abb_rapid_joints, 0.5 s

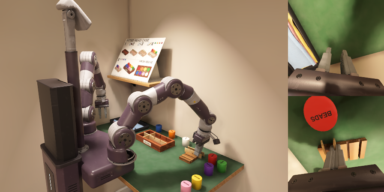R joints 19 33 23 80 14 50 -123, 481 -291 30, -2 21 -98, -100 -8 1, 3. L joints 44 17 -4 131 4 36 13, 287 393 102, 3 -3 -100, -86 51 -4, 27. Torso joints 561. Base. Camera -412 -913 613, 62 75 -24, 77 -64 0
T_ROB_R: MoveAbsJ [19.2,32.9,22.8,80.0,14.1,50.5,-123.4], vmax, fine, tool0;
T_ROB_R: g_MoveTo 3.3;
T_ROB_L: MoveAbsJ [43.7,16.7,-3.7,130.7,3.9,36.2,12.6], vmax, fine, tool0;
T_ROB_L: g_MoveTo 27.3;
Set_torso [561.5];
Set_base [0.0,0.0,0.0];

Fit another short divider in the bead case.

T_ROB_R: MoveAbsJ [19.2,32.4,22.6,80.2,13.9,51.0,-123.2], vmax, fine, tool0;
T_ROB_R: g_MoveTo 0.1;
